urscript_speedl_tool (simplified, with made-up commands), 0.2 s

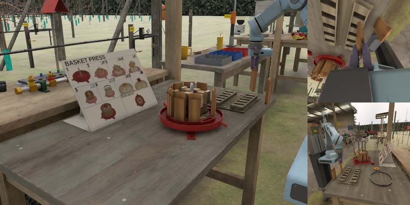R 478 275 1320, 0 100 1, 100 0 -5, 8. Base. Camera 1256, 0 32 95, 100 1 0

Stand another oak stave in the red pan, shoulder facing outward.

speedl(in_tool([-0.174, -0.166, 0.000, 0.01, 0.03, -0.27]), a=5)
rq_move(253)
set_base([0.000, 0.000, 0.00])
